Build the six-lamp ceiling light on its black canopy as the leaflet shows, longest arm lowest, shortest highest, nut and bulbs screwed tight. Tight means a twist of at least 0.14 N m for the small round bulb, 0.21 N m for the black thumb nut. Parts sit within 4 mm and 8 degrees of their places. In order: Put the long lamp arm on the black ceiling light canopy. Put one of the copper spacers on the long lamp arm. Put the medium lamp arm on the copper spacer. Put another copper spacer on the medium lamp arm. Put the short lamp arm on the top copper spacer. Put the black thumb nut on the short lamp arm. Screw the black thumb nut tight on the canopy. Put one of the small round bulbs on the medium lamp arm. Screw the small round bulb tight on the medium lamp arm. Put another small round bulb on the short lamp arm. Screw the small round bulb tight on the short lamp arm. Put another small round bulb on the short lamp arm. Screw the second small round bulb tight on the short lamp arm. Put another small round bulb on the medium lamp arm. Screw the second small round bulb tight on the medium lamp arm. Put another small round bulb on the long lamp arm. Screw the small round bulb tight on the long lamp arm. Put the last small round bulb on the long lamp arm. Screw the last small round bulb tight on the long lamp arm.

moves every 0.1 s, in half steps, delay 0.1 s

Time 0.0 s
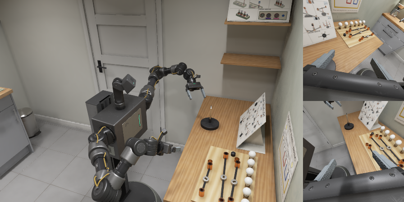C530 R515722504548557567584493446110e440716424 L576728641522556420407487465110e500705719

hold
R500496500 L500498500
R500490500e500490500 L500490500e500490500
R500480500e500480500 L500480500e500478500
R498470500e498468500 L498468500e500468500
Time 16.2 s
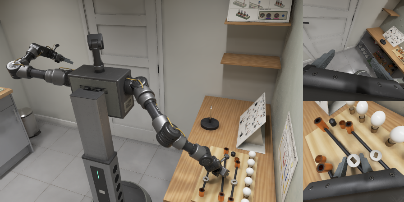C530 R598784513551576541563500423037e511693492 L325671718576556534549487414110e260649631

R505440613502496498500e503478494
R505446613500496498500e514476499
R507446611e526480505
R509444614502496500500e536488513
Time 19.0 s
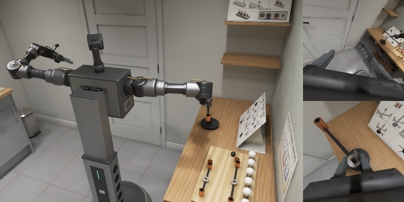C530 R599747648545575547572500431037e568666558 L325671718576556534549487414110e260649631

hold
R506498503
R515498509
R527498519
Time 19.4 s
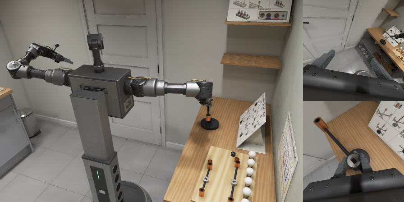C530 R599747649545575547572500431037e568666558 L325671718576556534549487414110e260649631

R534502525500502498500
R529514520
R518528512
R507532503e500516512
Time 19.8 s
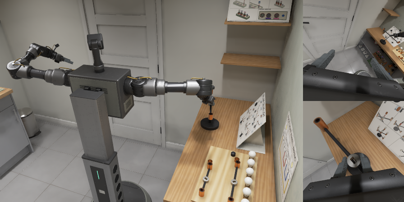C530 R606748653546575547572500430037e569665564 L325671718576556534549487414110e260649631

R502532500
R498534498
R498538500
R500552502
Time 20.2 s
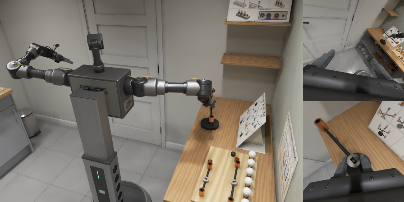C530 R607755653546575547572500430037e569668567 L325671718576556534549487414110e260649631

R500558500
R500558500
R500558500
R500556500
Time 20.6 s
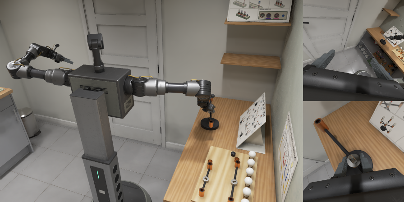C530 R607767653546575547572500430037e569673573 L325671718576556534549487414110e260649631

R500554500
R500536500
R500518502500500500514
hold
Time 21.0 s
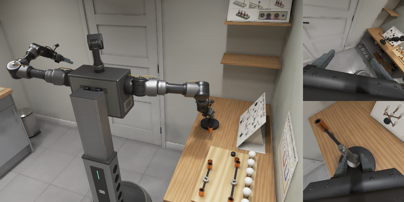C530 R607778653546575547572500430037e568678578 L325671718576556534549487414110e260649631

R500502500
hold
hold
hold
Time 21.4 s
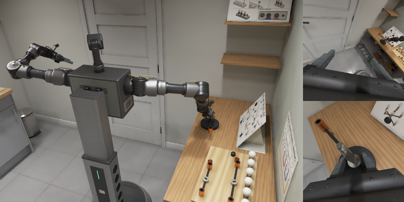C530 R607779654546575547572500430051e568678579 L325671718576556534549487414110e260649631

hold
hold
hold
R493490495
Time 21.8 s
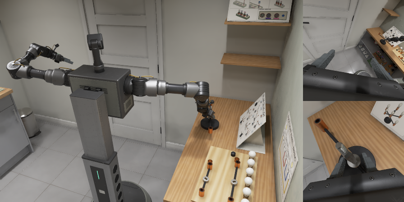C530 R607779654546575547572500430051e568678579 L325671718576556534549487414110e260649631

R486480487
R476460475
R469448461500502502497
R477450439498516510500
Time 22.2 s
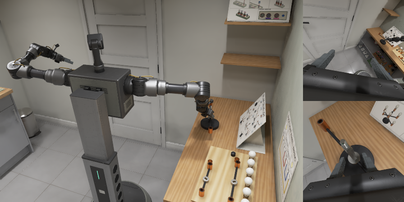C530 R604774651546575547572500430051e569676573 L325671718576556534549487414110e260649631

R492466415495532515500
R513486397495550517500
R532506386495562517500
R541512382502568513500
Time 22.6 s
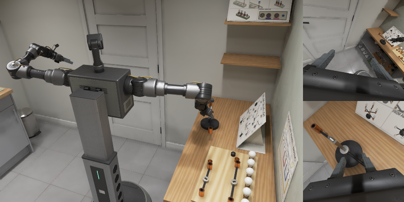C530 R602767634549580535555504416048e568671559 L325671718576556534549487414110e260649631

R541512380509570506500
R539510381516568499500
R539508381519566497500
R537508379518568503500
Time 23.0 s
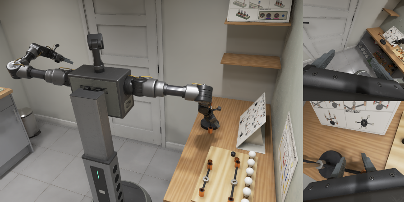C530 R610769610556581515508512401048e566670551 L325671718576556534549487414110e260649631

R535510380513568508500
R532512382501570514500
R531512380490574519500
R528512375478580518500
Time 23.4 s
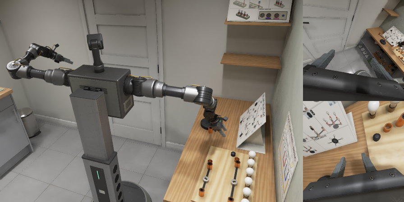C530 R618771584554584493459519411048e564669545 L325671718576556534549487414110e260649631

R526510375467582512500
R524506384463576501500e517540615
R522502394465566493500e510554620
R518510426475544491500e499560591
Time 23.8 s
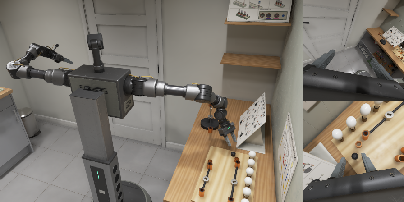C530 R624773558532582452416501446048e568674562 L325671718576556534549487414110e260649631

R509526465487520493500e492558553
R503528486
R500516498
R500506500500500500500
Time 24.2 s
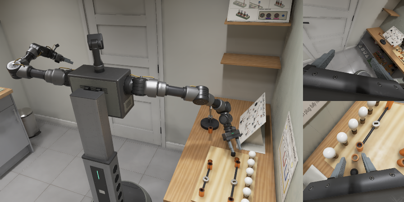C530 R626777547524574438407500464048e567685575 L325671718576556534549487414110e260649631

hold
hold
hold
hold
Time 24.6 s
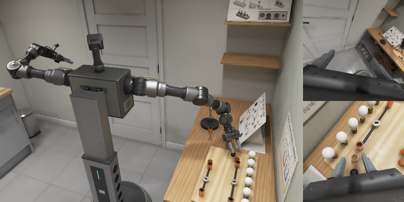C530 R626778547524574437407500464048e567686576 L325671718576556534549487414110e260649631

R501508494
R504518489
R508536481
R508552477
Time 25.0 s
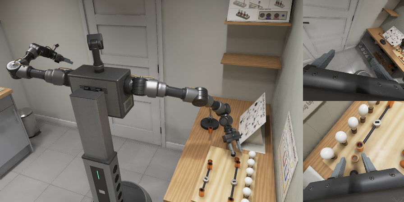C530 R627781546524574438407500464048e566688576 L325671718576556534549487414110e260649631

R505560483
R504556491
R503540496
R500520502
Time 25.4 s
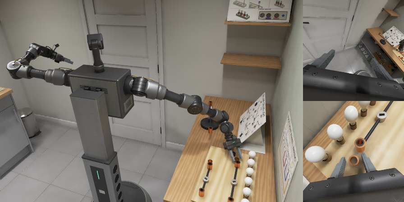C530 R628793542523574437407499465048e560706583 L325671718576556534549487414110e260649631

R500506502
hold
hold
R502500500500500500473
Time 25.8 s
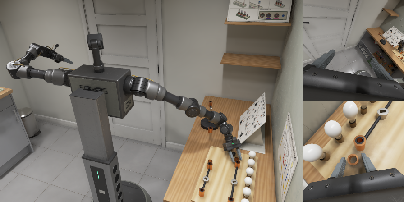C530 R628794542524574438407500464048e556712585 L325671718576556534549487414110e260649631

hold
hold
hold
hold
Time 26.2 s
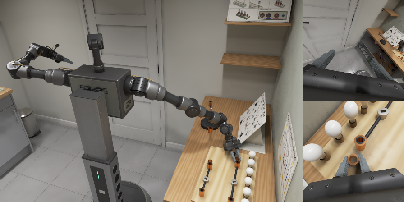C530 R628794542524574438407500464030e556712585 L325671718576556534549487414110e260649631

hold
R500486498e509484498
R496476497e526454482
R493468505500496500500e547420448
R494462519500490500500e546410429
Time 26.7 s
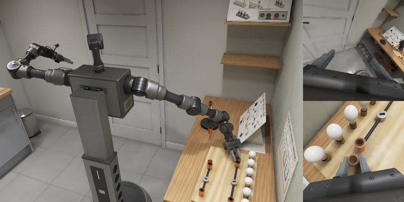C530 R627791542524574437407500464030e558708583 L325671718576556534549487414110e260649631

R499458528500488500500e527424442
R494460529500488500500
R488462551500476500500
R481460580500462500500
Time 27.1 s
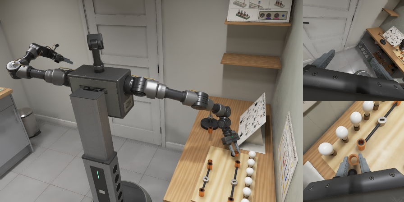C530 R626783548530574440411500455030e565692571 L325671718576556534549487414110e260649631

R473458601500452500500
R469458608500448500500
R468456614500444500500
R470456616500444502500
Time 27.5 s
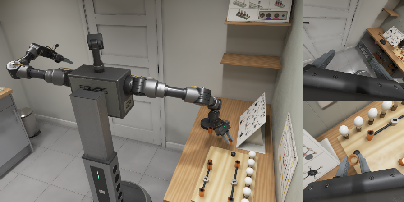C530 R621774569550574454432500427030e567680562 L325671718576556534549487414110e260649631

R470456616500444502500
R468458614500446500500
R466458618500446500500
R466456618500446500500
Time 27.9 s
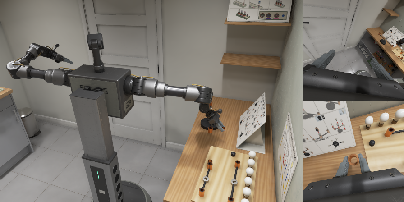C530 R614764594563574478467500406030e567676560 L325671718576556534549487414110e260649631

R466456616500444500500
R464454617500444500500
R464456615500446500500
R462456617502446500500
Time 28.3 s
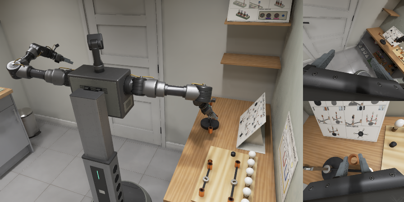C530 R606754619567574504507499400030e568674561 L325671718576556534549487414110e260649631

R462456615502446502500
R460454615500444502500
R472472594500456500500
R489500559502474500500
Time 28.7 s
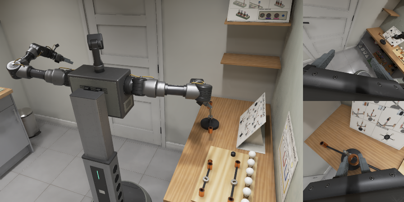C530 R598745643560574529544499410030e568673563 L325671718576556534549487414110e260649631

R503514527502488500500
R506512509
R504506501
hold
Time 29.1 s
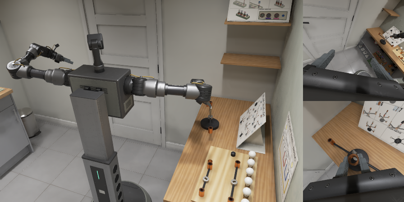C530 R598747649558574534552500414030e568674565 L325671718576556534549487414110e260649631

R500500500
hold
hold
hold
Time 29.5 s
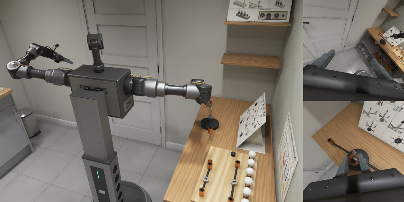C530 R598747649558574534552500414030e568674565 L325671718576556534549487414110e260649631

hold
Re501490504
hold
Re503480507
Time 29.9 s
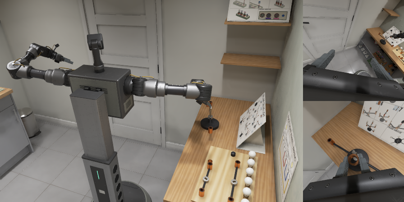C530 R598747649558574534552500414030e568674565 L325671718576556534549487414110e260649631

hold
Re502478509
hold
Re500482508
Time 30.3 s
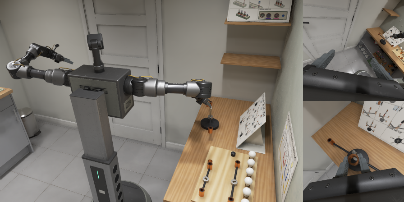C530 R598747649558574534551500414030e569670567 L325671718576556534549487414110e260649631

hold
hold
hold
hold
R506500501
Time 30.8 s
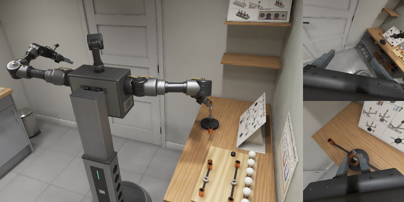C530 R598747649558574534551500414030e569668568 L325671718576556534549487414110e260649631

R513500507e498494510
R524500513
R533500518
R532510516
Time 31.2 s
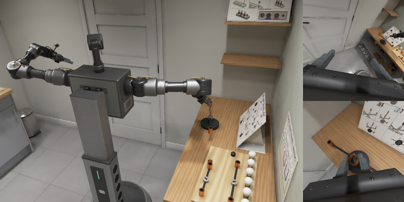C530 R602747650558574534551500414030e569667569 L325671718576556534549487414110e260649631

R524520513
R513526507500500500500
R504532501
R500530498
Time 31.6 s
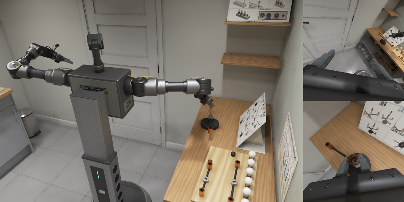C530 R607752653557575534551500414030e569668573 L325671718576556534549487414110e260649631

R498528498
R500536500
R500548500
R500554500
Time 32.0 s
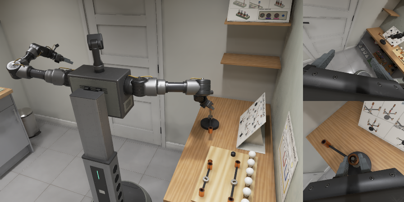C530 R607759653558574534551499414030e569671575 L325671718576556534549487414110e260649631

R500554500
R500552500
R498546500
R498530500e499506518
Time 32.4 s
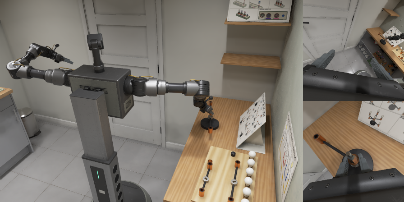C530 R607771653557574534551499414030e569676579 L325671718576556534549487414110e260649631

R498516500500500500519e499500514
Re499500504
hold
hold
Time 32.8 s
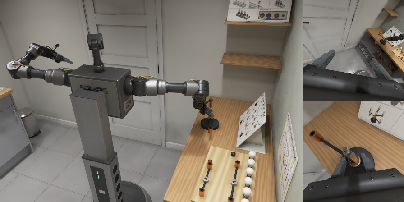C530 R606774653558574534551500414049e568677582 L325671718576556534549487414110e260649631

hold
hold
R493490497
R484476489
R467456480
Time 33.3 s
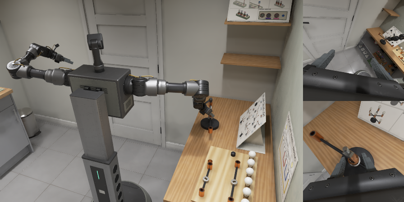C530 R606773652557574534551499414049e568677581 L325671718576556534549487414110e260649631

R457440469500500502503
R461436456501506506500
R477446439500516510500
R494474411501530516500
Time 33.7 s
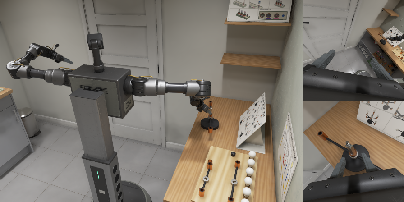C530 R598762646557575533550501413051e569671571 L325671718576556534549487414110e260649631

R507502385502540521500
R514516370507546518500
R517516369508548510500
R516514371512548502500
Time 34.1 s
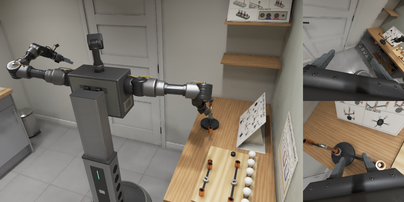C530 R599760624554581521525508404052e567669555 L325671718576556534549487414110e260649631

R516512373515546497500
R516512375515546495500e471496417
R516512375516546493500
R515514377515544495500
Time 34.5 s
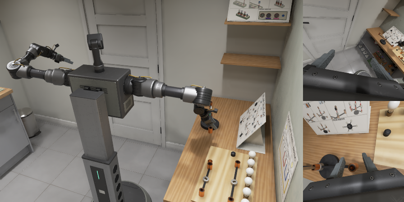C530 R603763596560580509491518402052e562667538 L325671718576556534549487414110e260649631

R514514370514544499500
R514514372514546501500e465494438
R512514370512548502500e466498445
R510514374507548507500e474496465
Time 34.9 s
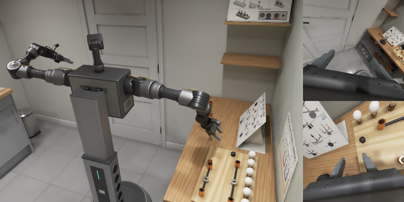C530 R606766569563578497460529413052e554666524 L325671718576556534549487414110e260649631

R508516369499550514500e485498481
R509518367490554521500e503504507
R506516369483558525500e523506531
R503516366474562528500e540512558
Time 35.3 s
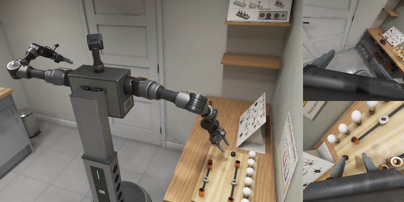C530 R608769542551583476429525434052e551666519 L325671718576556534549487414110e260649631

R501514368469562525500e553514587
R503508374469558514500e559514607
R504504383468552506500
R503516417477534502500
